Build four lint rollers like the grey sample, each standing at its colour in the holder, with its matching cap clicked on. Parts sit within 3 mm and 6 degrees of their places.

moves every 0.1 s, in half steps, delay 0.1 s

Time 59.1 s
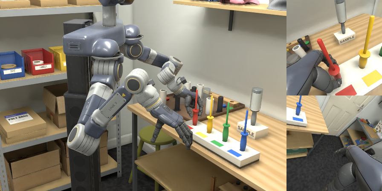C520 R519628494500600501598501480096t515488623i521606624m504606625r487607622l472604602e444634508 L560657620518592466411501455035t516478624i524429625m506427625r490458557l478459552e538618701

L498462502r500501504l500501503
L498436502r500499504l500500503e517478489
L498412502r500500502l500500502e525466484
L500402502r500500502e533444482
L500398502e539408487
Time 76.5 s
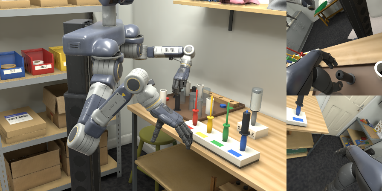C520 R519628494500600500598500480096t515488623i521606624m504606625r487607622l472604602e444634508 L547653691500600500547500588040t515481624i524426625m507425625r490460566l479461559e492606737

L498530500t500496500i500505500m500505500
L498528500t500496500m500505500
L498522500t500496500i500505500
L498512502t500496500i500505500m500505500
L498506500t500495500i500505500m500505500
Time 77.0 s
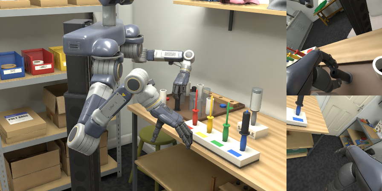C520 R519628494500600500598501480096t515488623i521606624m504606625r487607622l472604602e444634508 L547660691500600500547500588027t515475625i524433625m507432625r490460566l479461559e491610736

Lt500495500i500505500
Lt500499500i499500500m499500500
Lt500491498i499503499m500503499r500500499l500500499
Lt501484495i499506498m500507497r500500497l500500497
L498498500t502479493i499510497m500509496e504494502
L498478498t502481494m499510496r500500497e506482506
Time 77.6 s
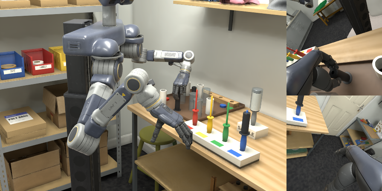C520 R519628494500600500598500480096t515488623i521606624m504606625r487607622l472604602e444634508 L547660691500600500547500588021t515472624i524436625m506435625r490460565l479460558e491611736

L500454494t501481494i498511497m499511496r500500497l501499498
L508434477l501499498
L515424455r500500497l500499498
L521426434500498500500e554466496
L526432422500496500500r500500497l500500498e564464491
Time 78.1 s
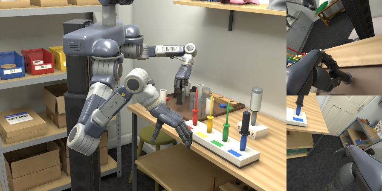C520 R519628494500600500598500480096t515488623i521606624m504606625r487607622l472604602e444634508 L549647686500600500547500588020t515471624i524437625m506435625r491460561l479459555e496605737

L528434418500496500500e569466485
L528436418500496500500r499499498l500499498e569468481
L528436418500496500500e570466475
L528438418498496500500e570464469
L528438418498496500500r500499499l500500499e571458461
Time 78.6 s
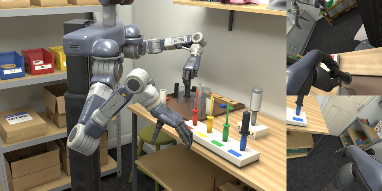C520 R519628494500600500598501480096t515488623i521606624m504606625r487607622l472604602e444634508 L557629663500600501544499590020t515471624i523437625m506435625r490459557l478459552e515595732

L528438416500494500500e567460457
L528438416500494498500e567460451
L528440416498496498500r500499499e560458446
L528440418498496500500e558458440
L530442416500494500500e555460432
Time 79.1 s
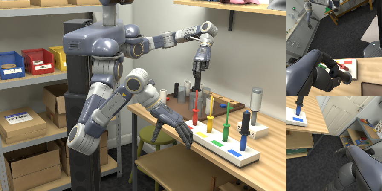C520 R519628494500600500598501480096t515488623i521606624m504606625r487607622l472604602e444634508 L566612640500600500540500592020t515471624i523437625m506435625r490458556l478459551e534583719

L530448412e551456424
L529456408500496498500e546462418
L533466405498494498500e544472413
L533478403e538482411
L533486403500496498500e533482403
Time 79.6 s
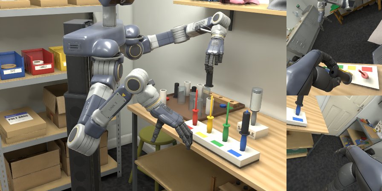C520 R519628494500600500598500480096t515488623i521606624m504606625r487607622l472604602e444634508 L575598614500600500536500593020t515471624i523437625m506435625r490458556l478459551e548572697

L535490401500496498500e527484396
L535496401500496498500e518488392
L533500407500496498500e509494397
L527510424e504500410
L520520442498498498500
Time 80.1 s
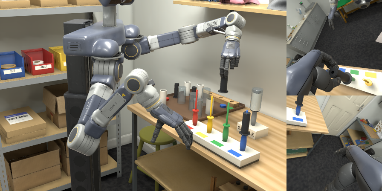C520 R519628494500600500598501480096t515488623i521606624m504606625r487607622l472604602e444634508 L585596586500600501532500595020t515471624i523437625m506435625r490458556l478459551e554568669

L512524469
L505524492
L500516502
hold
hold
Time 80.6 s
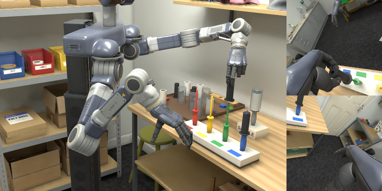C520 R519628494500600500598500480096t515488623i521606624m504606625r487607622l472604602e444634508 L588602577500600500532500595020t515471624i523437625m506435625r490458556l478459551e554571660

hold
hold
L498498504
L498498506
hold
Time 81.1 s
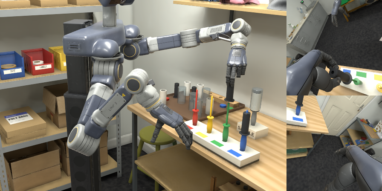C520 R519628494500600501598501480096t515488623i521606624m504606625r487607622l472604602e444634508 L588602577500600500531500595020t515471624i523437625m506435625r490458556l478459551e554571660

hold
hold
L496506504498500502500
L498514504
L498516504498500502500t500481494r500499500
L498520502
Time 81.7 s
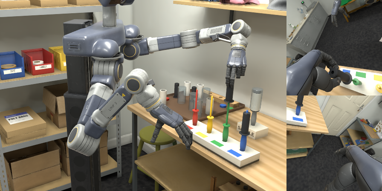C520 R519628494500600501598500480096t515488623i521606624m504606625r487607622l472604602e444634508 L588604578499600499531501595020t515471624i523437625m506435625r490458556l478459551e555573661

L498532502
L496546502e503520510
L498562504
L498574504
L498572504
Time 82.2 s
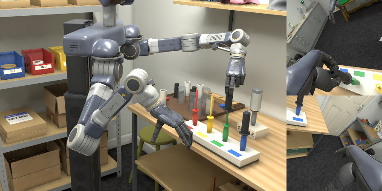C520 R519628494500600501598500480096t515488623i521606624m504606625r487607622l472604602e444634508 L588615578499600499531502595020t514471624i523437625m506435625r490457556l478459551e556578663

L498560502
L496544502e500522504
L496530502e500510502
L498514502
hold
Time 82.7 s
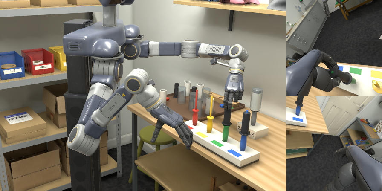C520 R519628494500600501598501480096t515488623i521606624m504606625r487607622l472604602e444634508 L588630578499600499531502595020t514471624i523437625m506435625r490457556l478459551e556586665

hold
L498500504t502486496i499508498m500508497
Lt500495499i500503499m500503499
L498500502t500501500i500499500m500499500
Lt500502500i500498500m500498500
L498496502t500503500i500496500m500496500
L498490502t500503500i500496500m500496500
L498474502t501510500i500489500m500490500r500502503l500501501
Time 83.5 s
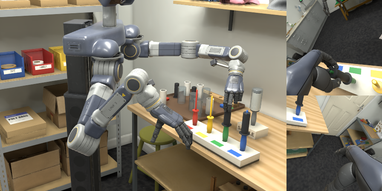C520 R519628494500600501598500480096t515488623i521606624m504606625r487607622l472604602e444634508 L588631578499600499532502595025t514474624i524435625m506433625r490457556l478459551e556586665

L496456504t501508500m500492500r500503504l501502505
L497428514r500501505l500501504
L496412528r500501503l500501503e497454514
L494432559500496500500r500500502l500500502e495464548
L490466589500494500500r500500502e492486583
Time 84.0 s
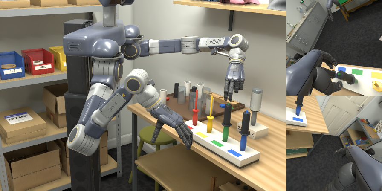C520 R519628494500600501598501480096t515488623i521606624m504606625r487607622l472604602e444634508 L588614582499600499531502595044t515483624i524424626m506423625r490459561l478460556e555577670

L490498607500492500500r500500502l501500502e487506599
L490518609500492500500r500500502e477516604
L490526607500492500500r500500502l500500502e473522596
L490526607500492502500r500500502e465522593
L490526607500492502500r500500502e460522585
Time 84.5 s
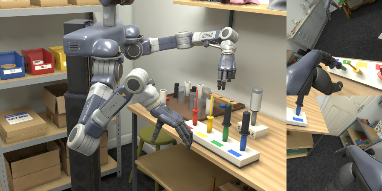C520 R519628494500600500598501480096t515488623i521606624m504606625r487607622l472604602e444634508 L586615608500600499524501597044t515483624i524424625m506423625r490459564l479461558e551580693

L490526607502490500500e456522579
L490526607502490500500e451522572
L490524607500490500500l501501501e445518568
L490526607500490502500e444518562
L490526605502490500500e442518556
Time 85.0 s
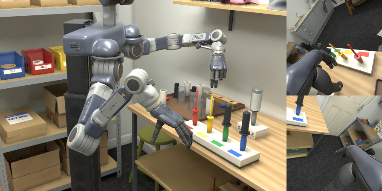C520 R519628494500600501598500480096t515488623i521606624m504606625r487607622l472604602e444634508 L583623637500600499515501599044t515483624i524424625m506423625r490459566l478461559e537586716

L490528605502490500500e443522548
L490526607500490502500e443522542
L492526607500490500500e446514536
L490526607502492500500e446514532
L490524605502492500500e452514526
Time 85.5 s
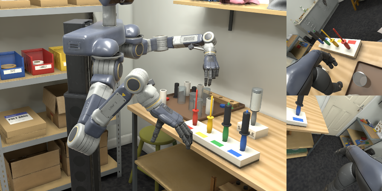C520 R519628494500600500598501480096t515488623i521606624m504606625r487607622l472604602e444634508 L581630667500600499505501600044t515483624i524424625m506423625r490460566l479461560e520591730

L490524605502490500500e453514521
L490526605500490500500e459512517
L490526605500490500500e463506515
L490526605502492500500e471508510
L490526605502492500500e478504508
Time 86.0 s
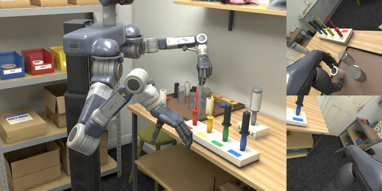C520 R519628494500600500598500480096t515488623i521606624m504606625r487607622l472604602e444634508 L578638696500600499496501600044t515483624i524424625m506423625r490460566l479461560e506595736

L491526603502492500500
L491524599502492500500
L492528581
L492534561502496500500
L496532532e506506498
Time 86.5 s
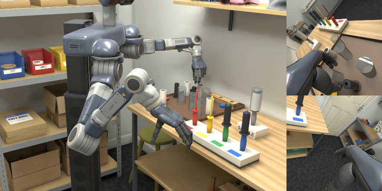C520 R519628494500600500598500480096t515488623i521606624m504606625r487607622l472604602e444634508 L576645723500600499489501599044t515483624i524424625m506423625r490460566l479461560e503597737

L499526512e506504498
L498514502e506502500
hold
L498496498500500500500
hold
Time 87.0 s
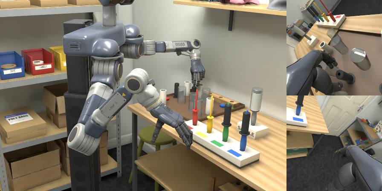C520 R519628494500600500598501480096t515488623i521606624m504606625r487607622l472604602e444634508 L576651728500600500488500599044t515483624i524424625m506423625r490460566l479461560e503599736

hold
hold
L498500498
L498500496
hold
hold
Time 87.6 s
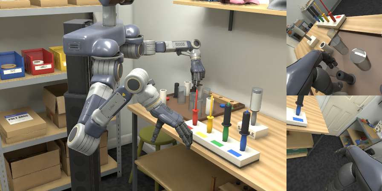C520 R519628494500600500598501480096t515488623i521606624m504606625r487607622l472604602e444634508 L576651727500600500488500599044t515483624i524424625m506423625r490460566l479461560e503599736

L498498500
hold
L498502500t500495500i500505500m500505500
L498512500
L498522500t500495500i500505500m500505500
L498528500t500496500i500506500m500505500
L498530500t500496500i500505500m500505500
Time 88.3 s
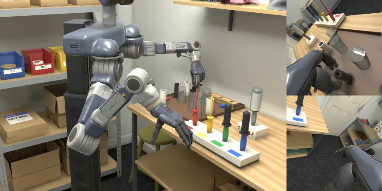C520 R519628494500600500598500480096t515488623i521606624m504606625r487607622l472604602e444634508 L576655728500600500488500599034t515478624i524429626m506429625r490460566l479461560e503600736

L498524500t500496500i500506500m500505500
L498516500t500496500i500506500m500505500
L498510500t500495500i500506500m500505500
Lt500500499i500501500m500505500
Lt500499500i500502500m500501500
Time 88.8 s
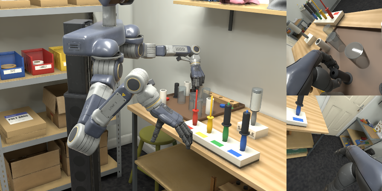C520 R519628494500600500598500480096t515488623i521606624m504606625r487607622l472604602e444634508 L576660728500600500488500599023t515474625i524436626m506436626r490460566l479461560e504603735

Lt501491498i499506498m500503498r500500499l500499499
L498500500t502483496i499509497m500505497r500500497l500500497
Ll501500497
Lt501484496m500506498r500500497l501500497
L498496500i498509498r500500497l501499497
L498478500t502484496
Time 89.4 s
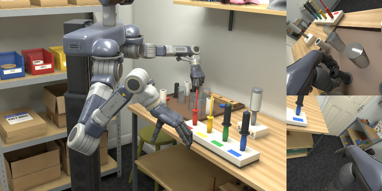C520 R519628494500600500598501480096t515488623i521606624m504606625r487607622l472604602e444634508 L576660728500600500488500599021t515473624i525437625m506437625r490460563l479461556e504603735

L498454498i498509497r500500497l500500498e496476506
L496428496t502483496i498510497r499500497l500500498e495460510
L493408490t502483495m500507497l500500498
L488400477500502500500r500499497l500499498
L481404463500504500500t503482495r500499498e485460509
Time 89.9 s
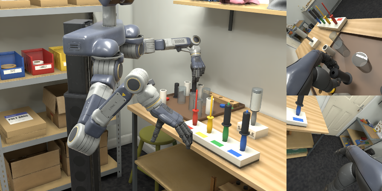C520 R519628494500600500598500480096t515488623i521606624m504606625r487607622l472604602e444634508 L575643726500600500488500599020t515473624i524437626m506437625r490460558l479460553e502596737

L474414448500506500500t503481494i498511496m500508497l500499499e483460509
L469424434500508500500t503480494i498512496r500499499l500499499
L466434424498510500500
L466440418498510500500r500499499l500499499e490478505
L466450414500510502500r499499499e496480502
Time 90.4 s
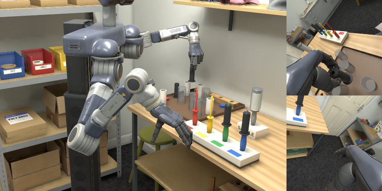C520 R519628494500600500598500480096t515488623i521606624m504606625r487607622l472604602e444634507 L568621709500600500496500600020t515472624i525437626m507437625r490458556l478459551e497588739

L467458408498512502500e502486500
L473464404498512500500e512486497
L477472401498512500500e522486494
L479476399498512500500e535486489
L483474397500514500500e543482487
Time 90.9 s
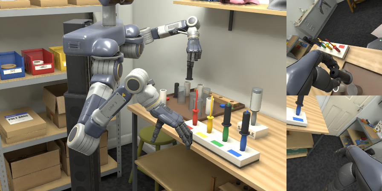C520 R519628494500600500598500480096t515488623i521606624m504606625r487607622l472604602e444634508 L561611683500600500507500600020t515472624i525437626m507437625r490458556l478458551e499582739

L489476397500514500500e555476480
L495476398498512500500e558476476
L499476398498512500500e568478467
L503476398498512500500e573478459
L509476399498512498500e582488446
